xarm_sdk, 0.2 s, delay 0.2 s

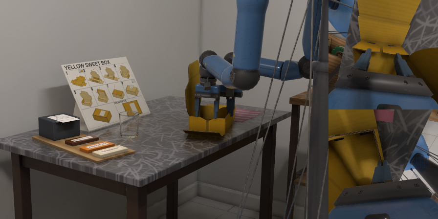R 388 -94 809, -2 4 -100, -87 -50 0, 2. L 392 57 827, 2 1 -100, 88 47 2, 66. Base. Camera -893 1571 1271, 70 -69 -21, -70 -71 1
right.set_servo_cartesian([387.5, -94.0, 809.3, 179.8, 2.5, -60.3])
right.set_gripper_position(23)
left.set_servo_cartesian([392.2, 57.2, 826.8, 178.8, 0.0, 118.1])
left.set_gripper_position(595)
base.move(0.0, 0.0, 0.0)

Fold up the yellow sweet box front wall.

right.set_servo_cartesian([389.7, -93.2, 809.0, 179.4, 2.3, -60.3])
right.set_gripper_position(267)
left.set_servo_cartesian([390.9, 59.1, 812.5, 179.8, -0.1, 117.9])
left.set_gripper_position(613)
base.move(-0.1, 0.1, 0.0)
